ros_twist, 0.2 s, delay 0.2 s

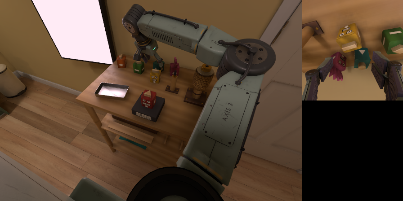R 774 268 126, 44 -10 -89, 21 98 0, 78. Base. Camera 227 32 505, 60 27 -75, 42 -91 0

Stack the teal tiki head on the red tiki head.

twist: {linear: {x: 0.100, y: 0.026, z: -0.032}, angular: {x: 0.01, y: -0.01, z: -0.05}}
gripper: {position: 0.078}
cmd_vel: {linear: {x: 0.000, y: 0.000}, angular: {z: 0.00}}
